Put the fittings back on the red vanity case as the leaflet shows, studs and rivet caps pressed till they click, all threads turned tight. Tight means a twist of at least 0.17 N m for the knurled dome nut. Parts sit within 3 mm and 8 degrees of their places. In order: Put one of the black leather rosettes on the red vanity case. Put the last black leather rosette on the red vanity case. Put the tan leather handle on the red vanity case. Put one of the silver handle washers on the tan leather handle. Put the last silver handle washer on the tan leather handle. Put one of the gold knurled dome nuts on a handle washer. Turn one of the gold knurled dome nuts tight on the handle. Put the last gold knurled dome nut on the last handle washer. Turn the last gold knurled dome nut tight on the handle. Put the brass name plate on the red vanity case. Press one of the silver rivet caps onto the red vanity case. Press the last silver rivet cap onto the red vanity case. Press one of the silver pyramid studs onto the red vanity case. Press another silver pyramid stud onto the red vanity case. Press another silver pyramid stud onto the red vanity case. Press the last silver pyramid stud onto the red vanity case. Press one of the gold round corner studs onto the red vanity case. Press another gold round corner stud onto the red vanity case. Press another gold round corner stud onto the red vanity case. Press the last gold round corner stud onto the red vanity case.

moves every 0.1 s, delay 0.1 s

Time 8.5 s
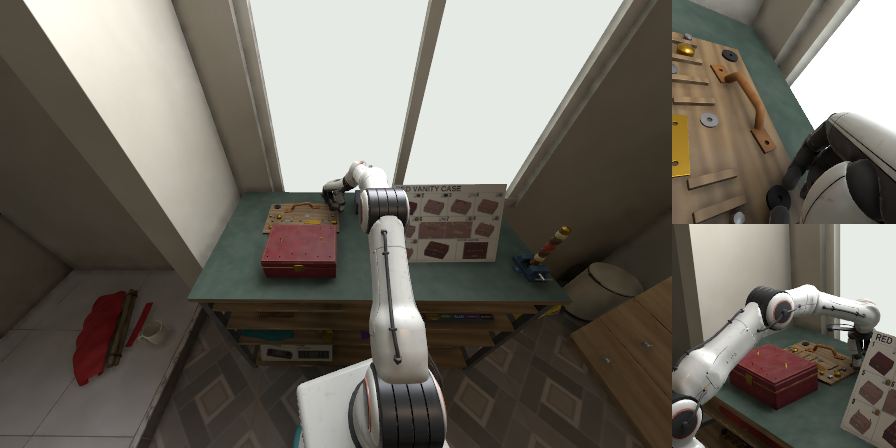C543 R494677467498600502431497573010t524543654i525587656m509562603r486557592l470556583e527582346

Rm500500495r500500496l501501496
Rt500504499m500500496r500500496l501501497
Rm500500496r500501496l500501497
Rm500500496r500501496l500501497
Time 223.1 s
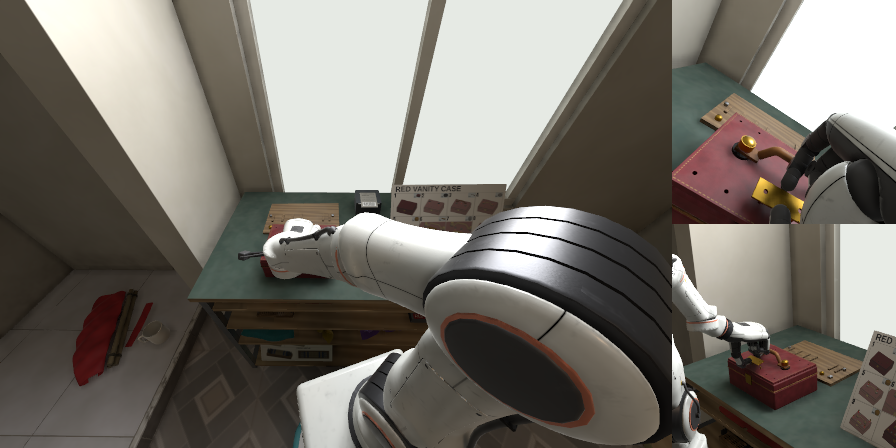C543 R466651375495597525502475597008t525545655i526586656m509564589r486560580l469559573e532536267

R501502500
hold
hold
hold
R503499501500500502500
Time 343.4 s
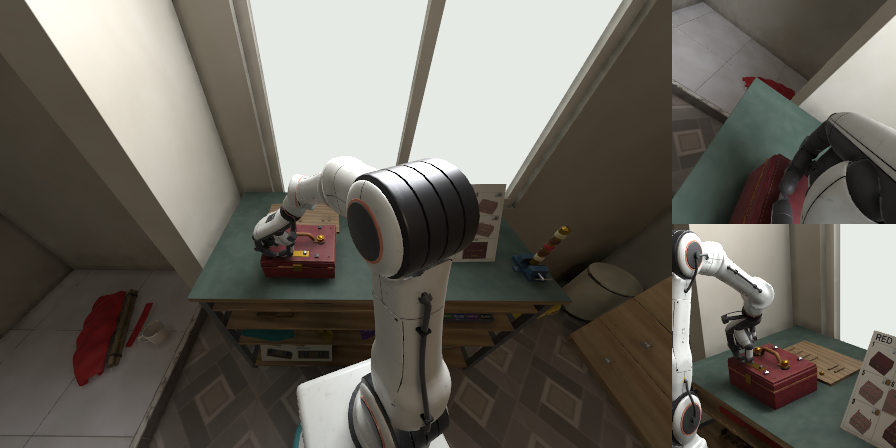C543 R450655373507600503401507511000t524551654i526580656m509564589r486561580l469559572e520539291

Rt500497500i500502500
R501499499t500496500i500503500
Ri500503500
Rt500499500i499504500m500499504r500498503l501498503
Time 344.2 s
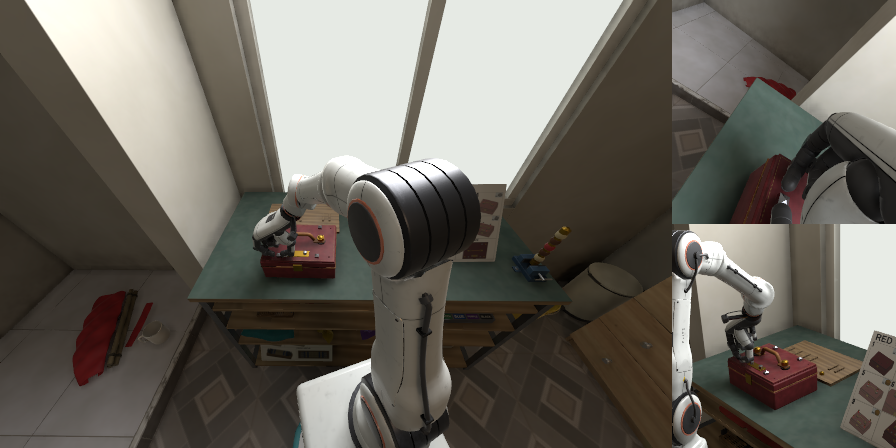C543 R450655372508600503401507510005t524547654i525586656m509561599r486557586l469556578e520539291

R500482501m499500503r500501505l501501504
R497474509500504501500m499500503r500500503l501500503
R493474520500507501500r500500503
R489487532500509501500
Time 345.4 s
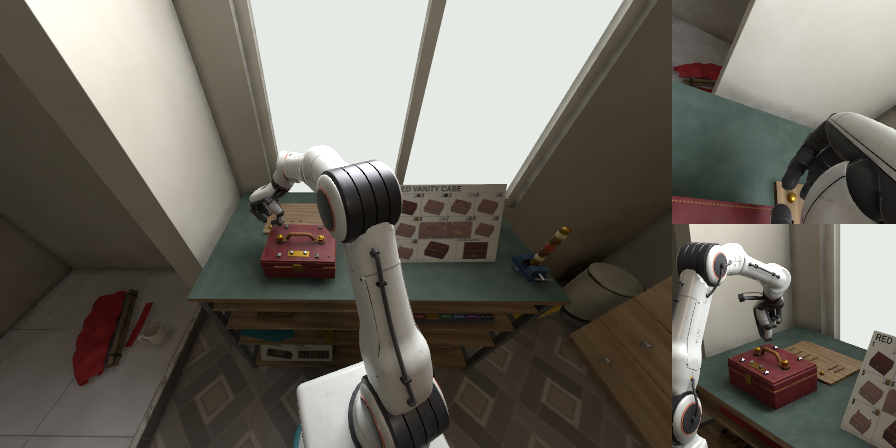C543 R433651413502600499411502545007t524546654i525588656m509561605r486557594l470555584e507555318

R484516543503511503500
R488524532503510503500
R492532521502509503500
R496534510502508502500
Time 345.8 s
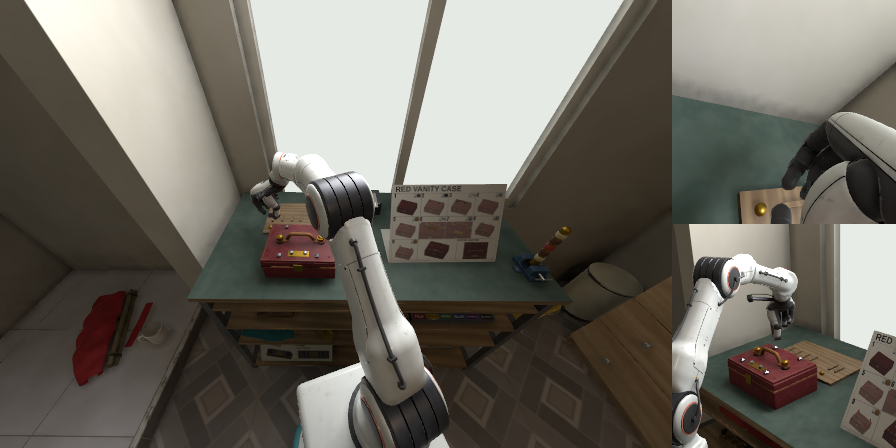C543 R427660429499600499418500558007t524546654i525588656m509561605r486557594l470555584e501566328

R499530503503506502500
R501520499
R502513499
R501507499501501500500
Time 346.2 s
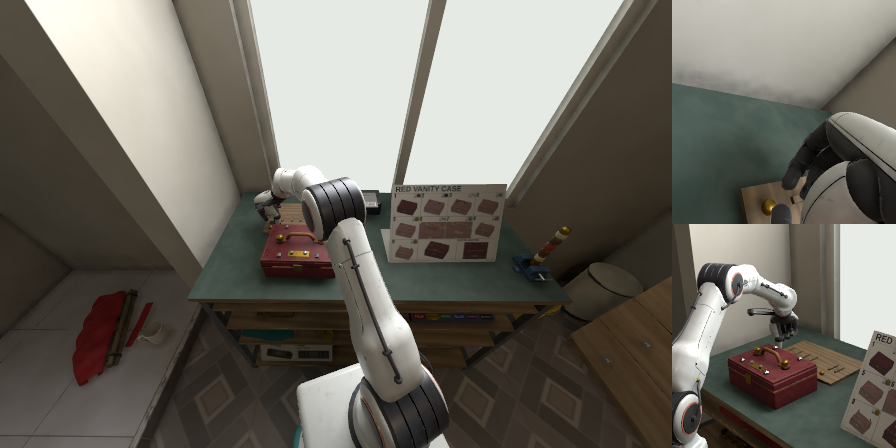C543 R426671431497600501423497563007t524546654i525588656m509561605r486557594l470555584e500568329

hold
R501499499500500500500
hold
hold
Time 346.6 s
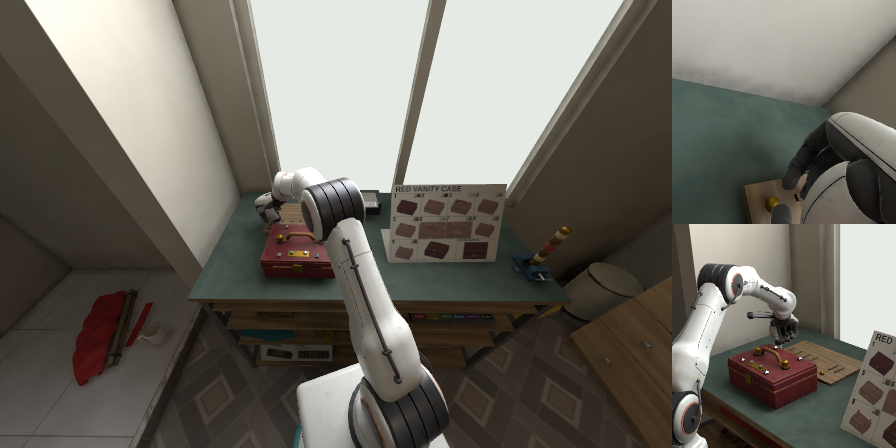C543 R426673431497600501423497564007t524546654i525588656m509561605r486557594l470555584e500568329

R501501499501500500500
R501502499
R500504499
R501505499
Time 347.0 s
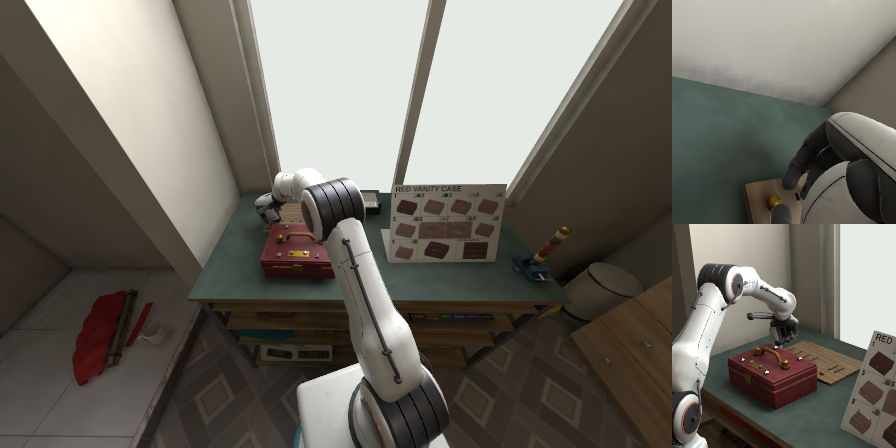C543 R426673431497600502423497564007t524546654i525588656m509561605r486557594l470555584e500568329

R501506499
R501504500
R501502500
hold
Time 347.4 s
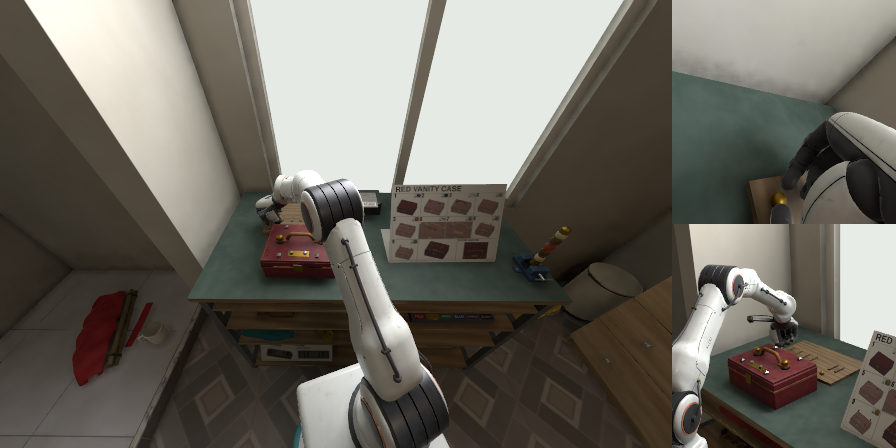C543 R426676431498600502423497564007t524546654i525588656m509561605r486557594l470555584e499569330

hold
Rt500502500i500497500
R501499499t500505500i500495500
hold
Ri500495500
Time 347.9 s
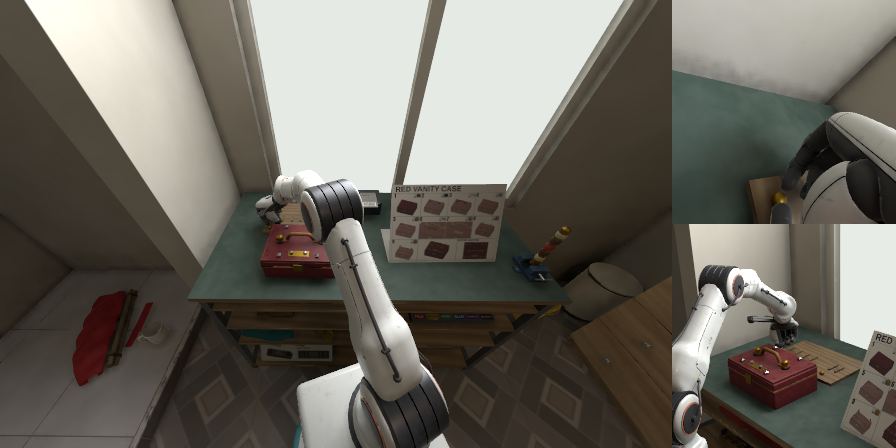C543 R426676431497600502423497564002t524549654i525585657m509561605r486557594l470555584e499569330

Rt500502500i500495500
Rt500502500i500495500
Rt500499500i500499499
Rt501502498i501497497m500501497r500500497l500501498
Rt501503498i501496497m500500495r500500496l501500496
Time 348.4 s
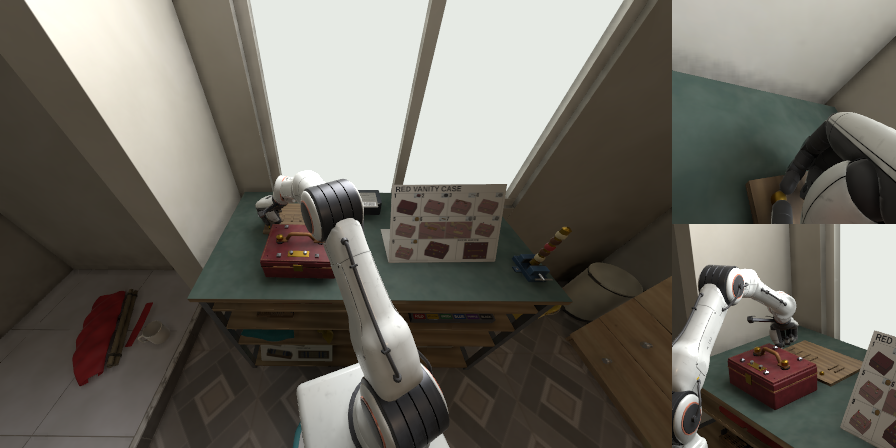C543 R426676431497600502423497564000t524550655i525582657m509561605r486557594l470555584e499569330

Rt501504498i501495498r500500496l501501496
Rm500500495r500500496l501501496
Rm500500496r500500496l501501496
Rm500500496r500501496
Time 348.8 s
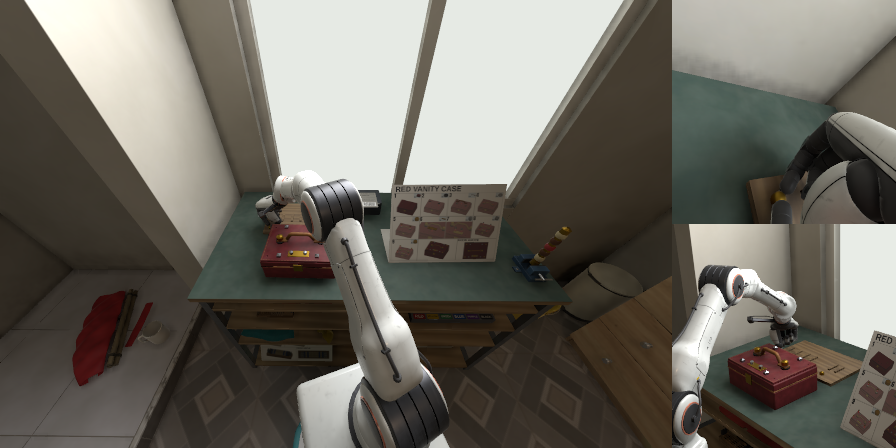C543 R426676431497600502423497564000t525550654i526582657m509562598r486557588l470557579e499569330

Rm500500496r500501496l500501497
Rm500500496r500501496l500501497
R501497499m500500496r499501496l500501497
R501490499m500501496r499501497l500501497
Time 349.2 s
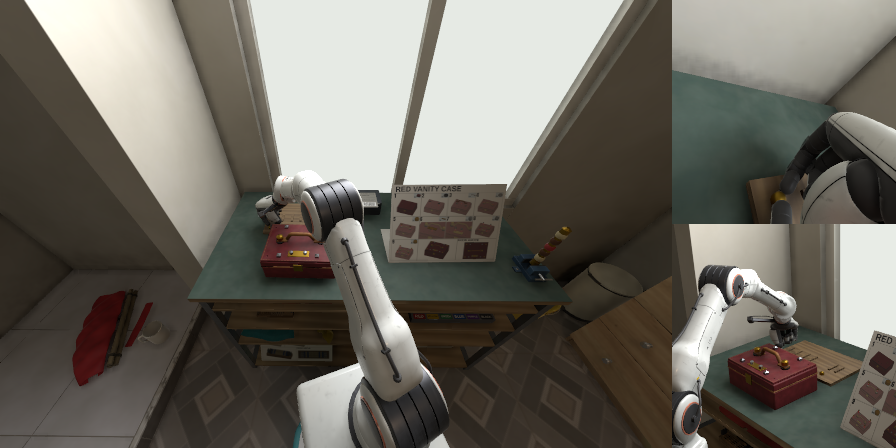C543 R426676431497600502423497564000t525550654i526582657m509562593r486558583l470558575e500569330

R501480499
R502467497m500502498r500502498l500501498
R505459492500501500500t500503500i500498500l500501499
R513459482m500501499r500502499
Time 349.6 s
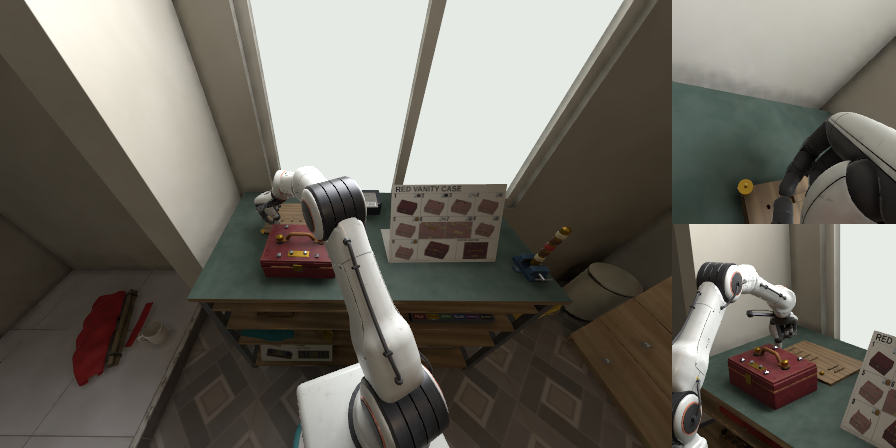C543 R426666430497600502423496564000t525554653i527577655m509563589r486559580l469559572e502563325

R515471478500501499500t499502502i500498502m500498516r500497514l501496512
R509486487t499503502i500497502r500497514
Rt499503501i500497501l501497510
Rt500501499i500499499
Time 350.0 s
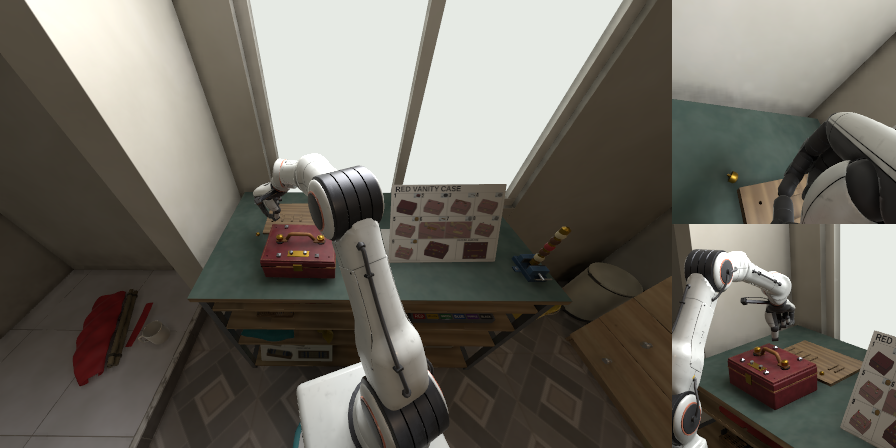C543 R430656425498600503424496565000t524556655i526576657m509561604r486557592l470555583e505557320

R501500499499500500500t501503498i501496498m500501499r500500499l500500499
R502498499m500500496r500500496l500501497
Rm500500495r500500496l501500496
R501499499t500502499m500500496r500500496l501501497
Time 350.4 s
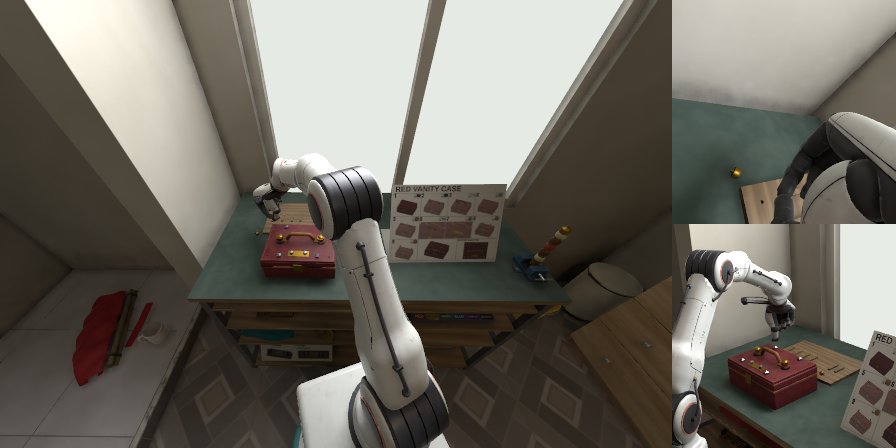C543 R430656424498600502424497565000t525557654i527574657m509562602r486557591l470556582e505557319

R499498499i500498499m500500497l501501498
R496495499499499501500t500498500i499503500m500500501r500501500l500501500
R489495499498498502500t500491501i499510500m500500503r500500503l500500502
R477505499494496505500t500488502i498513500r500501504l500498504
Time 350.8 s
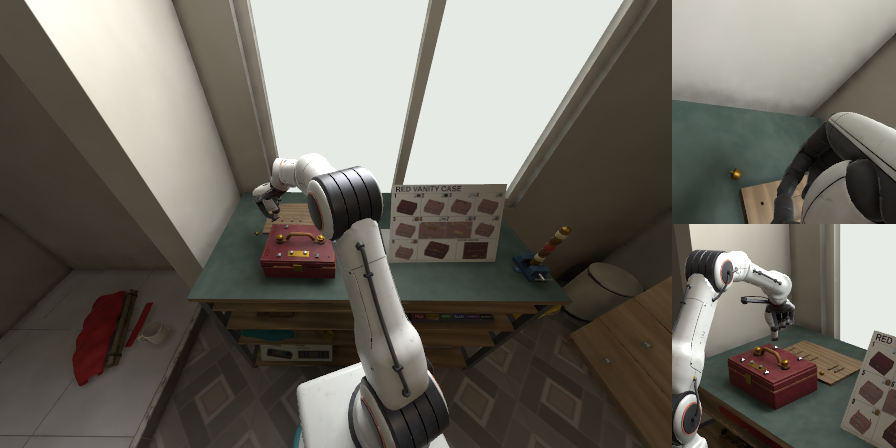C543 R429655424497600501424497564000t524556654i526576657m509562600r486557589l470557580e504558320

R468517499490494507500t500491500i499511500m500500503r500500503l500499504
R468527499489493508500m499500503r500500503
R474529499490494509500m499500503
R487529500492495508500
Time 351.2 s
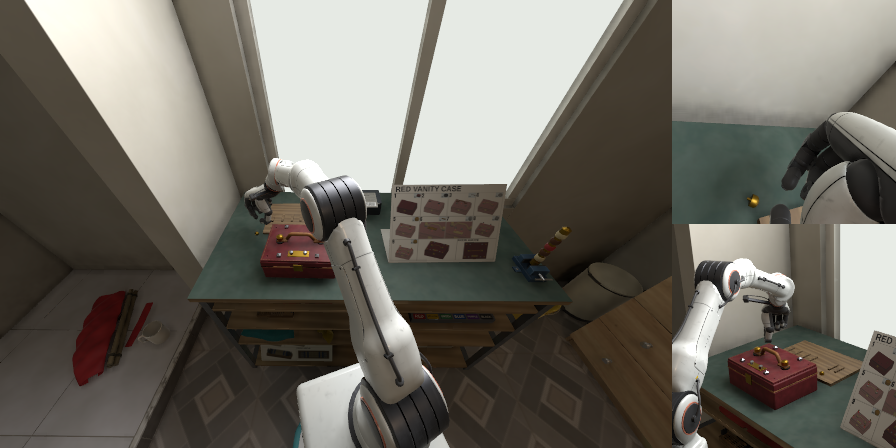C543 R415664423489598486418499557008t524545655i525589657m509562604r486557593l470555584e498571331

R496526500494497506500m500500501
R500519500497499504500
R501511500
R502505500
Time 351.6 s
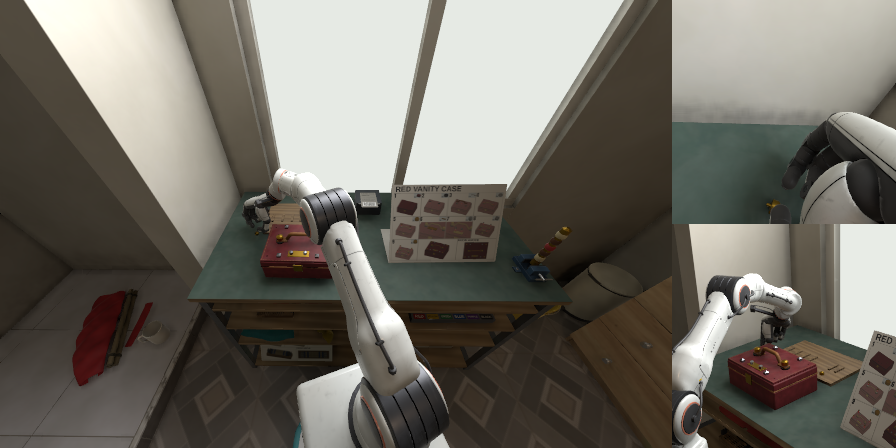C543 R412673422484596478416498554009t524545655i525589657m509562605r486557594l470555585e497578336

hold
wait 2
R501499499
hold
R499500499
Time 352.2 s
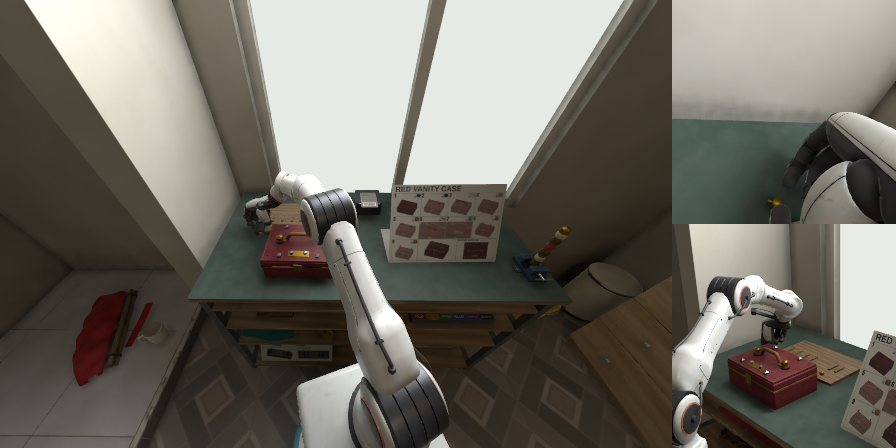C543 R413675423483596478416498554009t524545655i525589657m509562605r486557594l470555585e497578336

R498501498
R498505498
R500507499
R501507500
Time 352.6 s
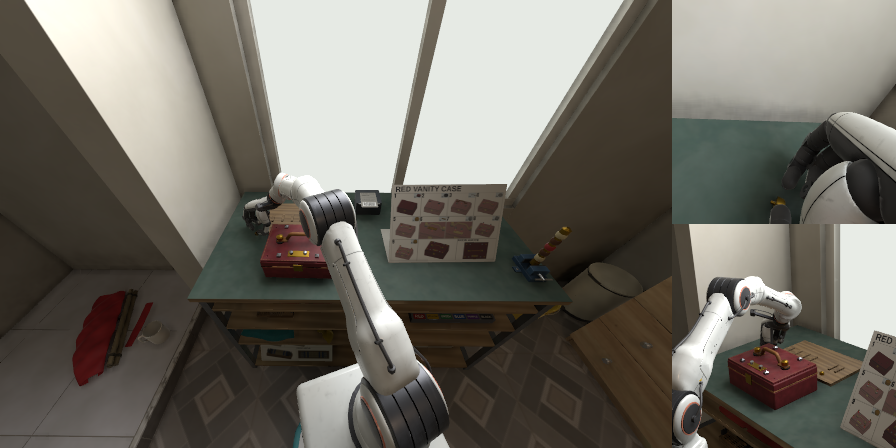C543 R412677422483596478416498554009t524545655i525589657m509562605r486557594l470555585e497579337

R502505500500500500500
hold
R501500499
Rt500501500i500499500
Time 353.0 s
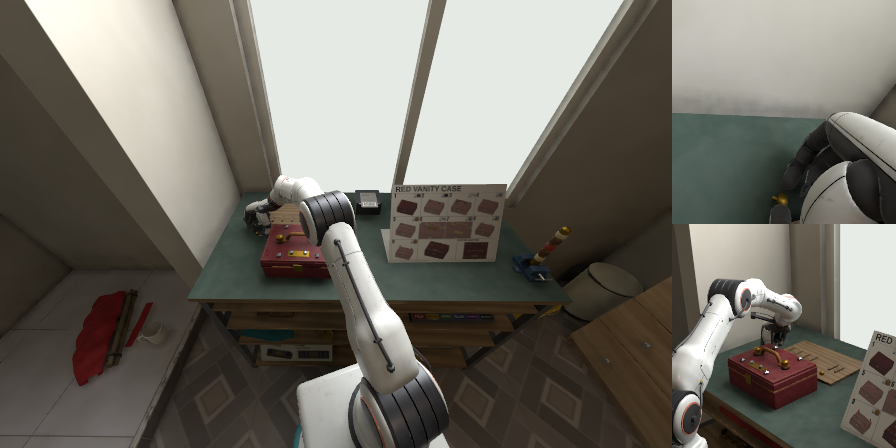C543 R412679422483596478416498554009t524545655i525589657m509562605r486557594l470555585e497580337

Rt500505500i500495500
hold
Ri500495500
Rt500502500i500495500
Rt500502500i501495500
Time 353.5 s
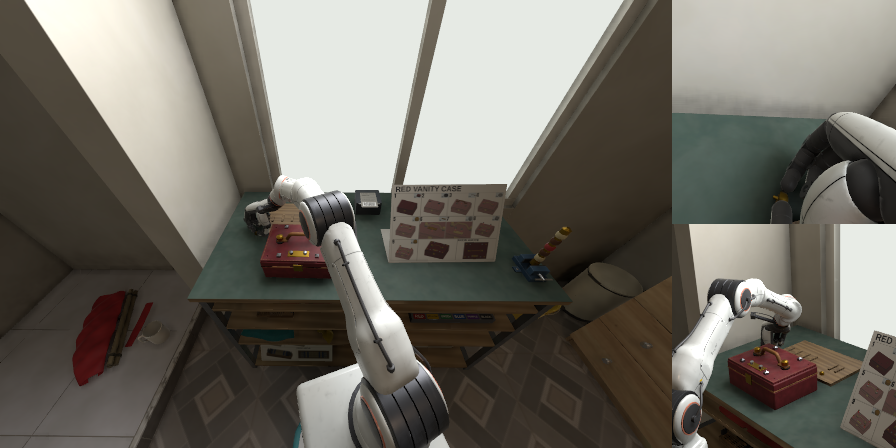C543 R412679422483596478416498554001t524550655i525584657m509562605r486557594l470555585e497580337

Rt500498500i500499500
Rt500501499i500498498m500500499r500500499l501500499
Rt500503498i500496497m500500496r500500496l501500496
Rm500500495
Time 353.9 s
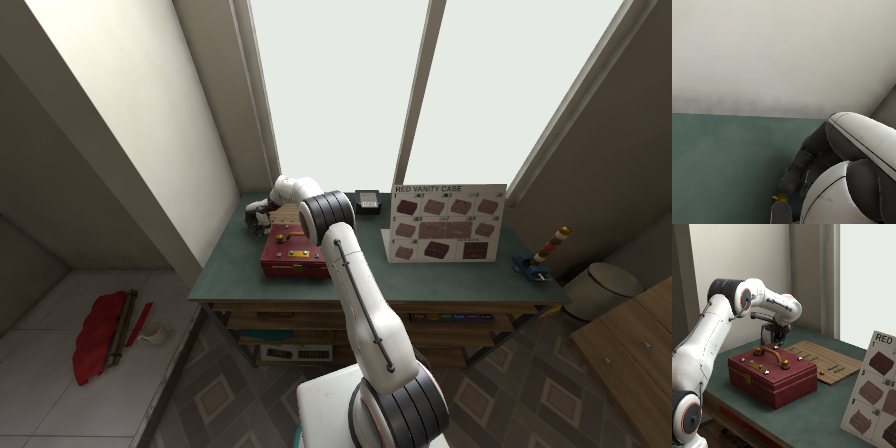C543 R412679422483596478416498554001t524549655i526582657m509562604r486557593l470555584e497580337

Rm500500495r500500496l501501496
Rt500503499i500497499m500500495r499500496l501501496
Rt500502499m500500496r499500496l500501497
Rm500501497r499501497
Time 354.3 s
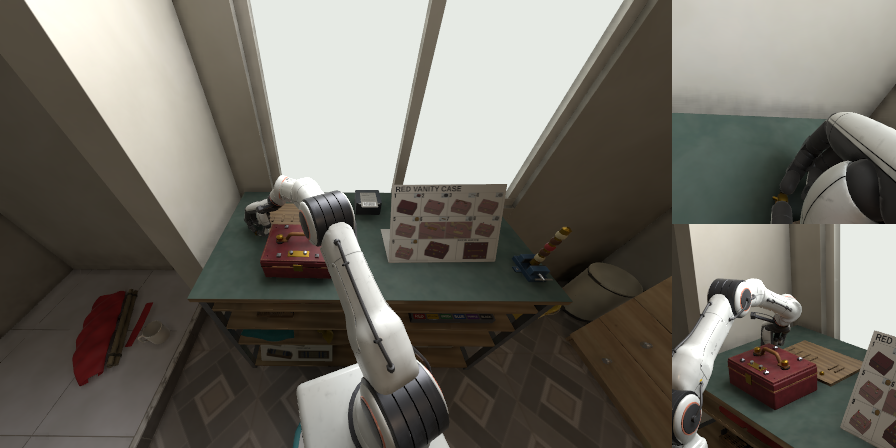C543 R412679422483596478416498554001t524549655i526582657m509562598r486557588l470557578e497580337

Rr500502498
Ri500498499
R501498499
R501496499
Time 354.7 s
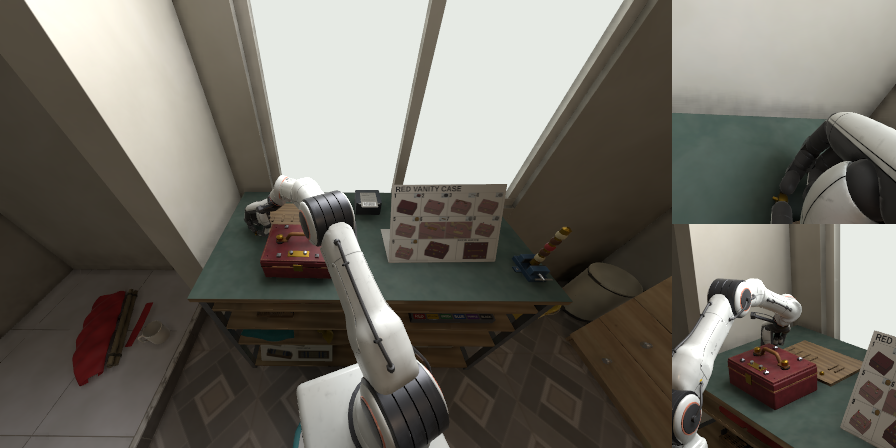C543 R412678422483596478416498554002t524549655i526582657m509563596r486559585l470557578e497580337

R500494499501500499500
R498493499503500498500
R496494497507501495500
R494497496511501492500
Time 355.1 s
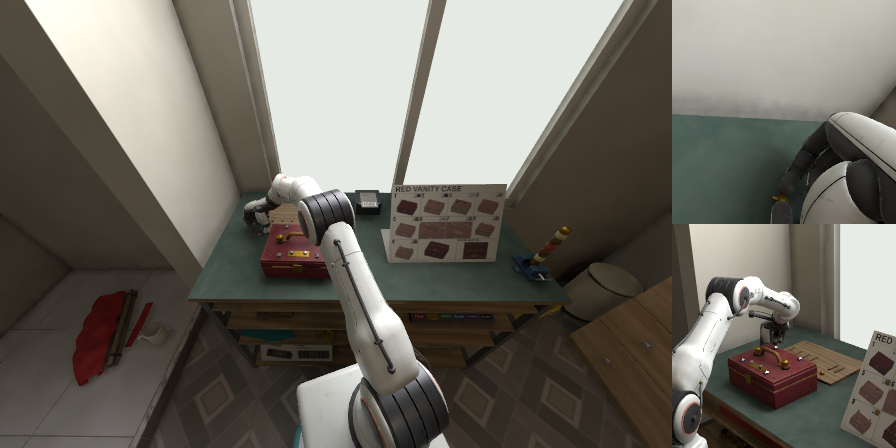C543 R411677422487598483416498555002t524549655i526582657m509563596r486559585l470557577e496577334

R493498495514501490500
R493498495515502489500t501503499
R493498495515502489500t501504498i501497499l500501499
R492498495515501489500m500500498r500501498l500501498
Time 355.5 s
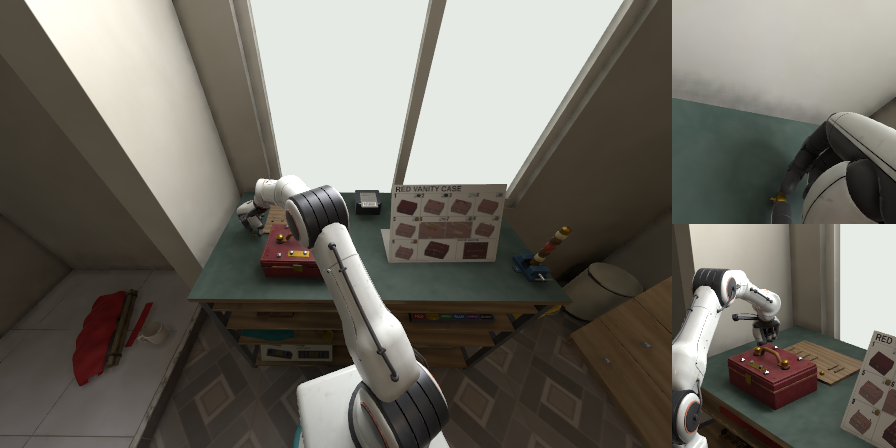C543 R409677422501600504418499557001t524549655i526582657m509563596r486559585l470557577e492570327

R493499496514501490500i501496498m500500497r500501497l500501497
R494499496512501491500t500504498m500501496r500501497
R494499496511500492500m500501496r499501497l500501497
R494499496511500492500t500505498i500495498r499501497
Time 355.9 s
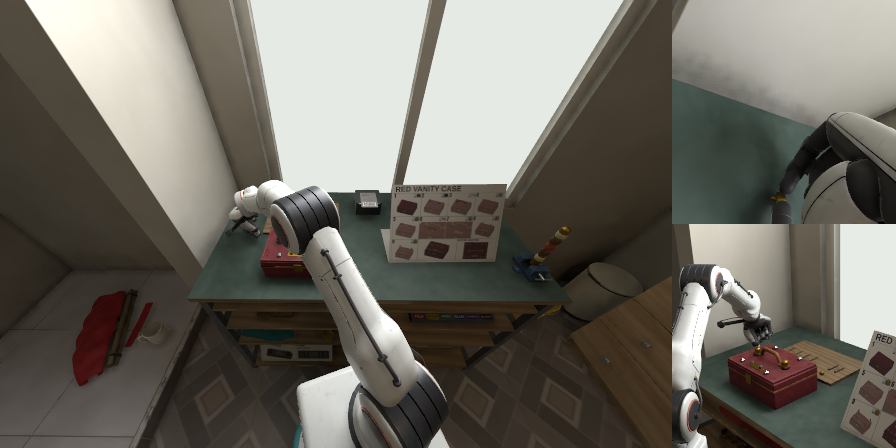C543 R406677421514597522418499558001t524550654i526582657m509564591r486560582l469558574e487568321

R495499496510501492500t501505498
R495500496510501493500
R495500497511501492500
R495501497511501491500
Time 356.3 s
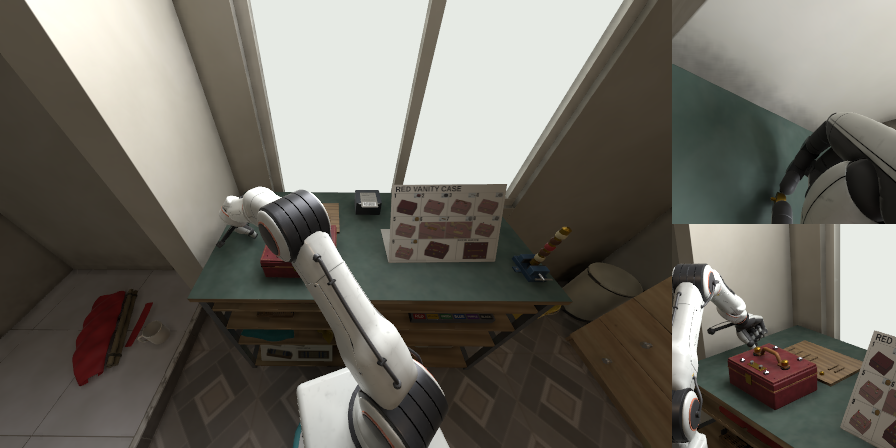C543 R404677421525590536419499559001t524550654i526582657m509564590r485560580l469559573e483568318

R494500497511501492500
R495500497511501493500
R496500498509501494500
R498501498506500496500
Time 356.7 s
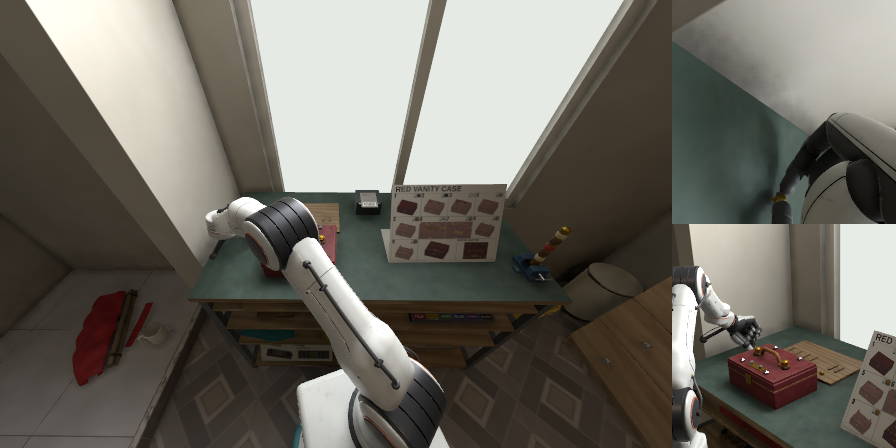C543 R402677421534581548420498560001t524550654i526582657m509564590r485560580l469559573e478571315

R499502499504500497500t501504499i501496498m500500499r500501499
Rt500503499i500497498m500500501r500500501l501500501
Rt500502499m500499503r500499503l501499502
Rm500499505r500499504l501499504
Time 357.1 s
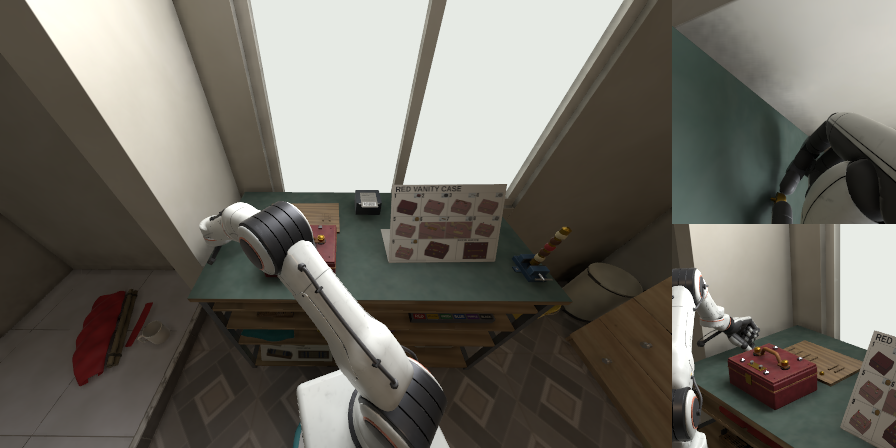C543 R402677421536579550420498560001t524549655i526582657m509563591r486560581l469559574e477572315

Rm500499504r500499504l501499503
hold
Rt501503499i500498499m500500502l501499501
R502499499
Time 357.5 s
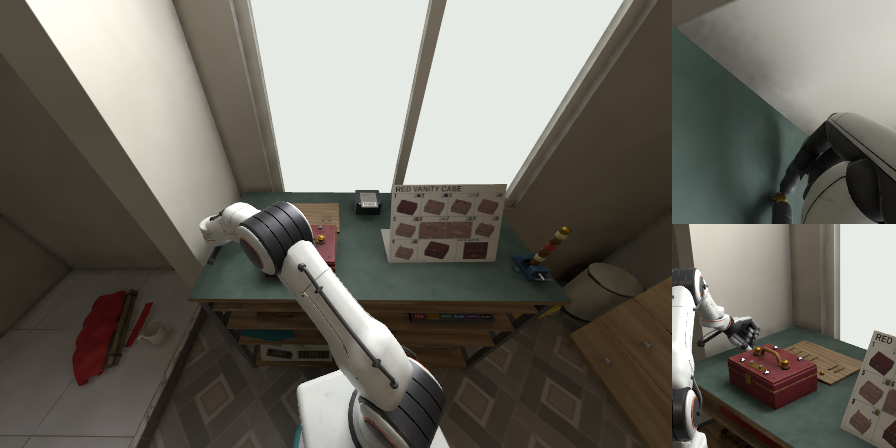C543 R402677421536579550420498560001t524549655i526582657m509562595r486559585l469557577e477572315

hold
hold
Rt501502499m500500501r500500501l500500501
Rt500501500i500499500r500500501
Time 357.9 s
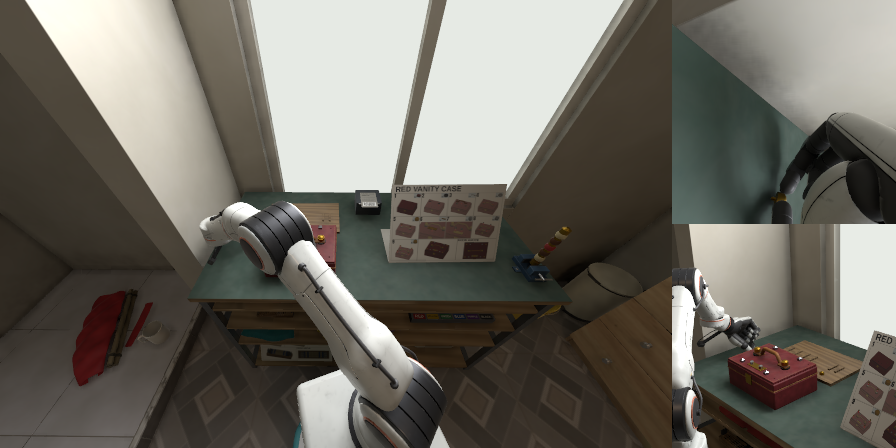C543 R402677421536579550420498560001t524550654i526582657m509562596r486559585l469557577e477571315

R501500499t500499500i500501500m500500499r500500499l500500499
Rm500500499r500500499l500500499
Rt500497500i500502500
Rt500495500i499506500m500500503r500499502l501500502
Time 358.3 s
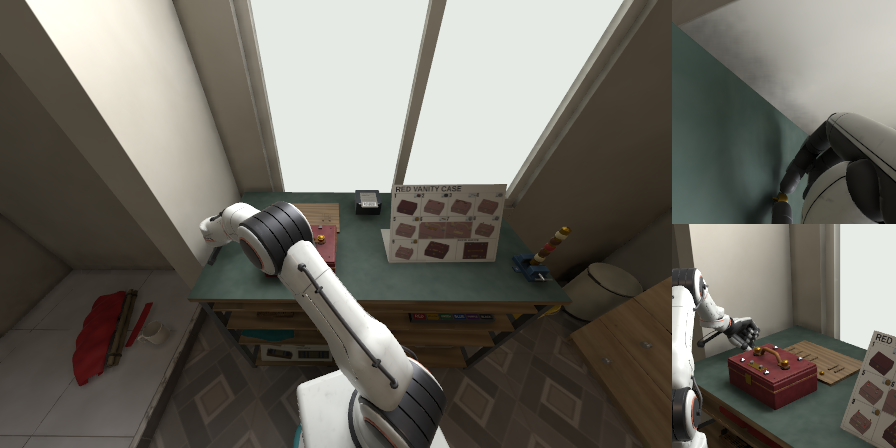C543 R402678421536579550420498560003t524548655i526583657m509562595r486559585l469557577e477572315

Rt500497500i499505500r500500503l501498504
Rm500500503r500501505
Rm500500503r500501504l501499504
Rm500500503r500500503
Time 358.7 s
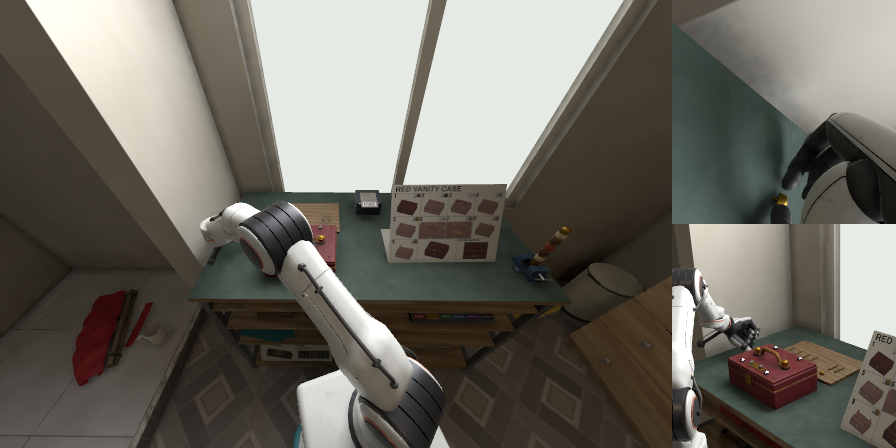C543 R402678421536579550420498560008t524545655i525588657m509562599r486559590l470555581e477572315

Rm500500503r500499502l501500502
Rm500500503r500499502l500500502
Rm499500503
Rm499500503r500499502l500501501
R502496499499500501500m500500503
